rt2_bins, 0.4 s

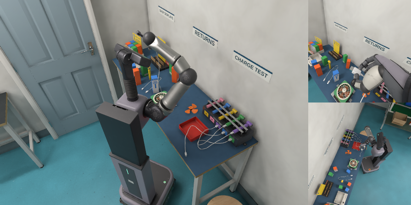R 355 17 594, 20 51 -84, 93 -36 0, 6, tips 15 26 91, 15 50 92, 6 38 53, -8 36 47. Base. Camera -668 -616 1260, 61 40 -69, 48 -88 -9

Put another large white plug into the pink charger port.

0 128 128 128 128 128 128 255 128 128 128 128 128 128 128 128 128 128 128 128 115 147 83
